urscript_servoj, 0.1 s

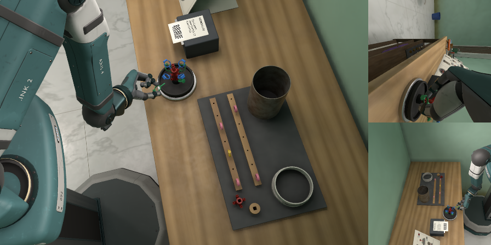R joints -46 63 136 -74 -61, 367 284 71, 72 -1 -69, 0 100 -2, 8, tips 16 30 124, 16 62 125, 7 45 65. Torso joints 791. Base. Camera 418 -187 945, 1 36 -93, 97 -22 -8
servoj([-0.7989, 1.0940, 2.3726, -1.2989, -1.0631])
rq_move(234)
set_thumb([0.016, 0.030, 0.124])
set_index([0.016, 0.062, 0.125])
set_middle([0.007, 0.045, 0.065])
set_torso([0.791])
set_base([0.000, 0.000, 0.0000])

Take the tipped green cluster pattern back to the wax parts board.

servoj([-0.7570, 1.0667, 2.4009, -1.3031, -0.9307])
rq_move(255)
set_thumb([0.016, 0.037, 0.122])
set_index([0.016, 0.056, 0.123])
set_base([0.000, 0.000, 0.0006])
